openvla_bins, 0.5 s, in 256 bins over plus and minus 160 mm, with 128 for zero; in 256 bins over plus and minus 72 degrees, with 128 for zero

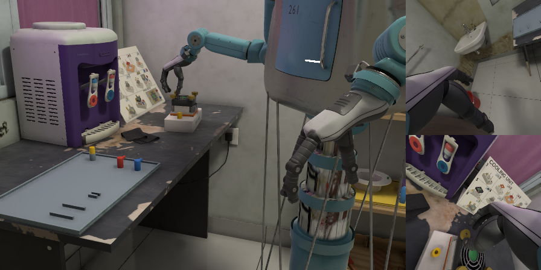R -114 -172 1519, -2 95 31, -85 -18 50, 30, tips 15 24 124, 24 70 125, 6 70 125. L 173 70 580, -2 95 31, 90 -12 42, 96, tips 15 12 123, 21 -106 124, 4 -106 125. Base. Camera 1163, 2 -95 -31

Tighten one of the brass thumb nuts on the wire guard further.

128 140 131 128 128 128 81 128 128 128 128 128 128 128 128 128 128 128 128 128 128 128 255 128 128 128 128 128 128 128 128 128 128 128 128
